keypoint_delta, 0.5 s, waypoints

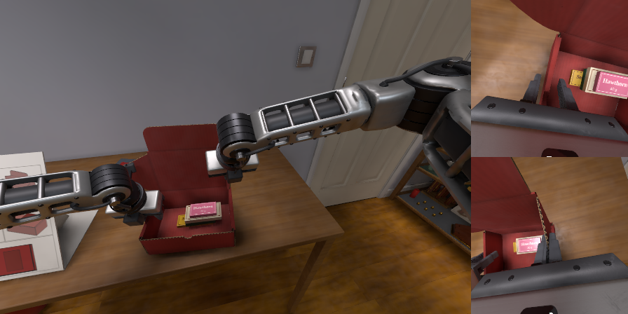R -18 314 373, -9 85 52, 98 -2 21, 2. L -238 422 321, -2 93 37, 99 -1 10, 34. Base. Head -14 34. Camera 492, 0 56 83, 100 0 0

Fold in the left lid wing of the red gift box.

R499500500506501501497501499 L466383507537507447535504508 B500500500 E500500
